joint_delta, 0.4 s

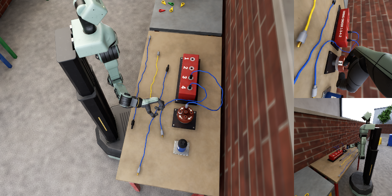R joints 82 -17 144 56 -91 -107, 310 -285 984, 43 -64 -64, 86 50 8, 15, tips 22 32 129, 23 81 131, 8 52 89, -13 48 80. Torso joints 646. Base. Camera 142 -889 2345, 7 48 -88, 97 -25 -6

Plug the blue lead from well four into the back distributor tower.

R439524487341553673501t500500500i500500499m500501500r500500500 B500500500
